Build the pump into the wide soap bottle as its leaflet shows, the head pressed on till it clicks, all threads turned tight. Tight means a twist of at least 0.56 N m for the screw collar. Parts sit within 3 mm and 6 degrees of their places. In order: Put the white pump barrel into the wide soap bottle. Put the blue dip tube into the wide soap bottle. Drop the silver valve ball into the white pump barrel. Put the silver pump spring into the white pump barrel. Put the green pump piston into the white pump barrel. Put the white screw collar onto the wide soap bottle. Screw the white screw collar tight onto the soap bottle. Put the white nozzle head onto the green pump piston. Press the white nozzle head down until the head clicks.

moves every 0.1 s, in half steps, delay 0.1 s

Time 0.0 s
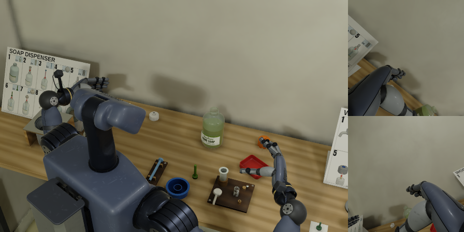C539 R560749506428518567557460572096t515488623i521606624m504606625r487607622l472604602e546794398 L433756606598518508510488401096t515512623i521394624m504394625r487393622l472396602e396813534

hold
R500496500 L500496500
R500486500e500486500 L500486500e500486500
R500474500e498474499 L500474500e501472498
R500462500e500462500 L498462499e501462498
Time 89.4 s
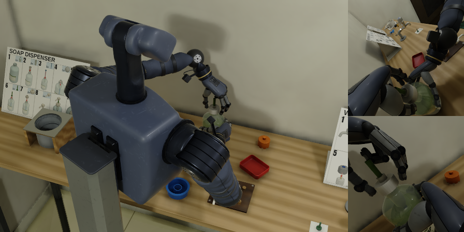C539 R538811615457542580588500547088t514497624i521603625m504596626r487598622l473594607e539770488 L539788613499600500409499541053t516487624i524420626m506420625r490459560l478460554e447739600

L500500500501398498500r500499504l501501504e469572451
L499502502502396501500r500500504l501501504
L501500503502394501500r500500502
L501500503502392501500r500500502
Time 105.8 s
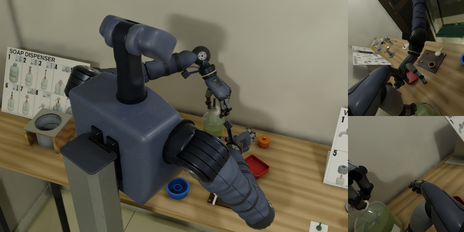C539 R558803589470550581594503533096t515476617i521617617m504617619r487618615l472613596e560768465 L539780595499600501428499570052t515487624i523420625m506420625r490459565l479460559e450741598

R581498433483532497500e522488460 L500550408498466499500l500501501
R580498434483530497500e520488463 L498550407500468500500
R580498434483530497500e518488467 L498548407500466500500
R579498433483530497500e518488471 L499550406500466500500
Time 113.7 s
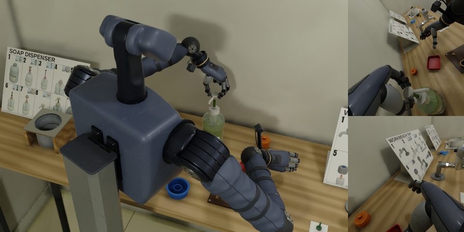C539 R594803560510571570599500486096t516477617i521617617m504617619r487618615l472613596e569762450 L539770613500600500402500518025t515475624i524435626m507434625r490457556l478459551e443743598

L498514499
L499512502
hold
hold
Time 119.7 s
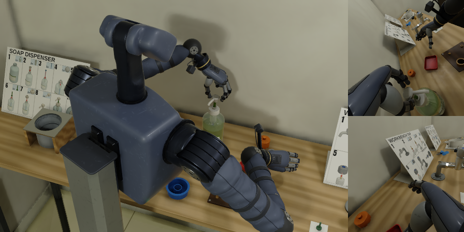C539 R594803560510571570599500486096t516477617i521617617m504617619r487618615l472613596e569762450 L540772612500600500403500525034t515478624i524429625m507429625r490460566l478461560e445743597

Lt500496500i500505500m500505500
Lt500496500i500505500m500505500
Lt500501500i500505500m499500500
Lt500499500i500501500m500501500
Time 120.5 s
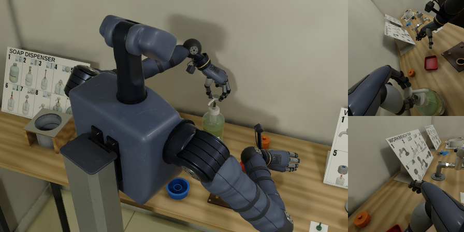C539 R594803560510571570599500486096t516477617i521617617m504617619r487618615l472613596e569762450 L540772612500600500403500525025t515474624i524435626m506433626r490460564l479461558e445743597

L500492500r500500497l501500497
L500488500r500500497
L500488500t501489498r500500497l500500498
Lr500500497l500500498
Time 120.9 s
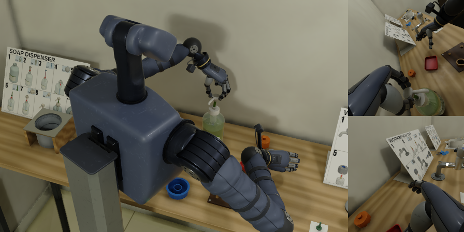C539 R595803560510571570599500486096t516477617i521617617m504617619r487618615l472613596e569762450 L540771613500600500403500525025t515475624i523435626m507433626r491460561l480461555e445743598

Lt501486497i500506498l500500498
Lt501485496m499507497r499499498l500499498
Lr499499498
Ll500499499
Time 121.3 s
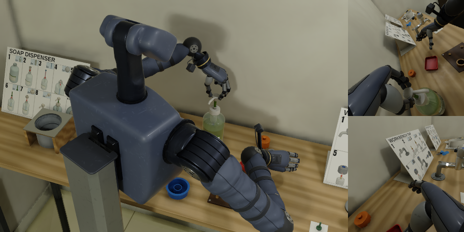C539 R595803560510571570599500486096t516477617i521617617m504617619r487618615l472613596e569762450 L540771613500600500403500525025t516474625i524436625m506434626r490459558l479460552e445743598

Lr500499499l500499499
hold
L498500499500498500500
L496506500500492500500t500486496r500499499l500499499
L494508499500490500500
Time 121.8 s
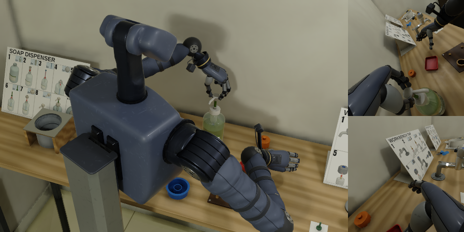C539 R595803560510571570599500486096t516477617i521617617m504617619r487618615l472613596e569762450 L540771613500600500403500525025t516474625i524436625m506434625r490458557l478459551e445743598

L496510500500490500500
L497510501
hold
hold
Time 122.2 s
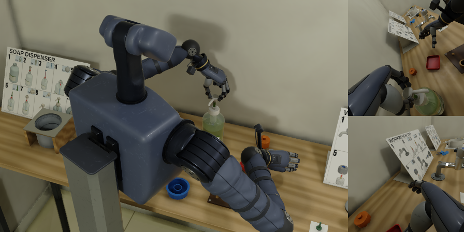C539 R594803560510571570599500486096t516477617i521617617m504617619r487618615l472613596e569762450 L539772613500600500402500519024t515474624i524436625m506434625r490458556l478458551e443744597

hold
Lt501489498i499504499m500506499r500499500
Lt500496499i500502499m500502499
Lt500501500i500499500m500499500r500501500
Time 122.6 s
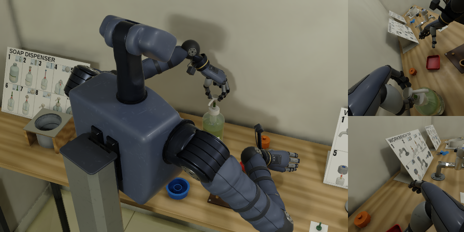C539 R594803560510571570599500486096t516477617i521617617m504617619r487618615l472613596e569762450 L539772613500600500402500519025t515474624i524436625m506434625r490458556l478458551e443744597

Lt500502500i500498500m500498500r500501500
Lt500503500i500497500m500497500
Lt500504500i500496500m500496500
Lt500507500i500490500m500492500r500501502l500501501
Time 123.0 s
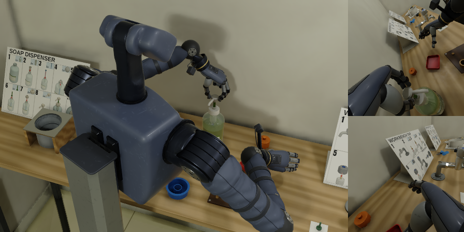C539 R594803560510571570599500486096t516477617i521617617m504617619r487618615l472613596e569762450 L539773613500600500402500519029t515477624i524434625m506431625r490458556l478458550e443744597

Lt500505500r500501506l501502505
Lr500501505l500502504
Ll501501506
L500498500r500500502
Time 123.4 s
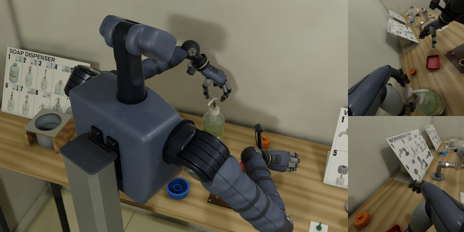C539 R594803560510571570599500486096t516477617i521617617m504617619r487618615l472613596e569762450 L539773613500600500402500519044t515483624i524425625m506424625r490459561l478460554e443744597

L500488500r500500502l501501504
L498474499r500500502l500500502
L497452498r500500502l500500501
L493436493r500500502
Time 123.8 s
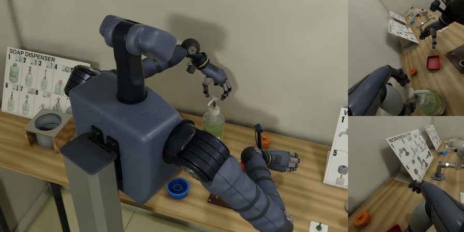C539 R594803560510571570599500486096t516477617i521617617m504617619r487618615l472613596e569762450 L539770613500600500402500519045t515483624i524424625m506423625r490459563l479461559e443743598

L475434480r500500502
L457440467
L447456460
L449468461e455492508
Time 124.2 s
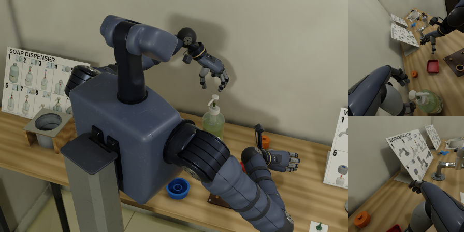C539 R595803560510571570599500486096t516477617i521617617m504617619r487618615l472613596e569762450 L534757609500600500402500518045t515483624i524424625m506423625r490459566l479461559e440740600

L462480470
L478488482
L491496492
hold
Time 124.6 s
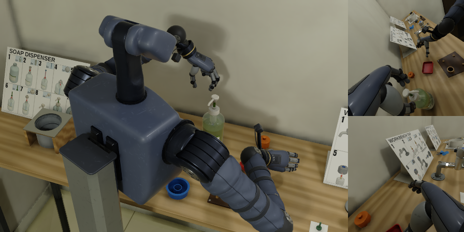C539 R594803560510571570599500486096t516477617i521617617m504617619r487618615l472613596e569762450 L525752602500600500402500518045t515483624i524424625m506423625r490459566l479461559e432739601

L500500500
hold
hold
hold
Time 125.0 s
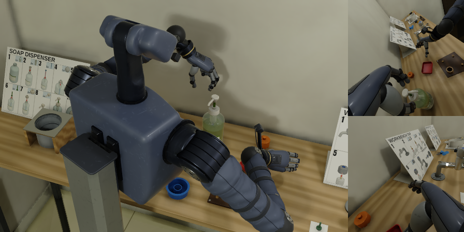C539 R595803560510571570599500486096t516477617i521617617m504617619r487618615l472613596e569762450 L525751602500600500402500519045t515483624i524424625m506423625r490459566l479461559e432739601

hold
hold
hold
hold
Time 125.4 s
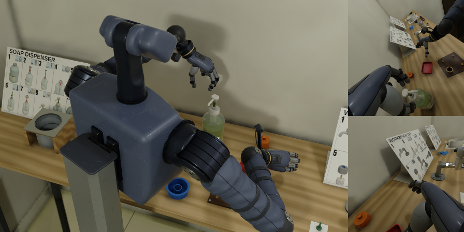C539 R595803560510571570599500486096t516477617i521617617m504617619r487618615l472613596e569762450 L525751602500600500402500519045t515483624i524424625m506423625r490459566l479461559e432739601

done
